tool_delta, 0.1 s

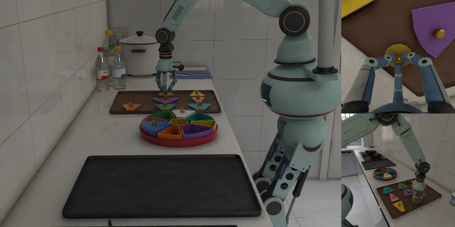R -26 479 1868, 0 100 0, -93 0 -38, 17, tips 0 -15 147, 14 8 147, -16 9 146. Base. Camera 514, 0 30 95, 100 1 0

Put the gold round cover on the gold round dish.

R500500503500500500483t500506500i495497500m504497500 B500500500
